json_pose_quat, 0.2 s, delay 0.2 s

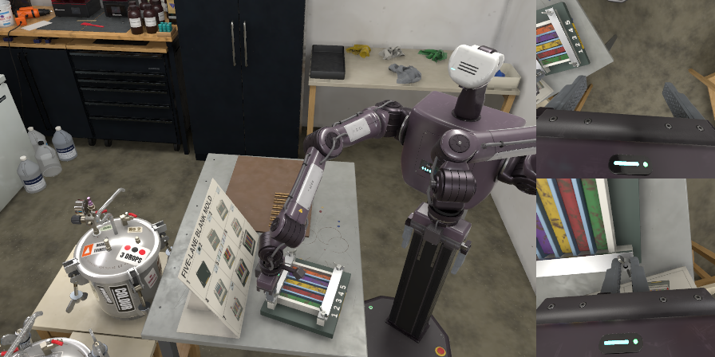R 654 -236 85, 0 1 -100, 95 33 0, 14. L 512 123 404, 0 0 -100, 0 100 0, 110. Base. Camera 1259 276 1162, -59 -51 -62, -65 76 -1
{"right": {"position": [0.654, -0.236, 0.085], "rotation": [0.004, -0.581, -0.814, -0.004], "gripper": 0.014}, "left": {"position": [0.512, 0.123, 0.404], "rotation": [0.001, 0.000, -1.000, -0.001], "gripper": 0.110}, "base": [0.000, 0.000, 0.000]}

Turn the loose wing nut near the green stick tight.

{"right": {"position": [0.654, -0.237, 0.085], "rotation": [0.003, -0.866, -0.501, -0.005], "gripper": 0.000}, "left": {"rotation": [0.000, 0.000, -1.000, 0.000]}}
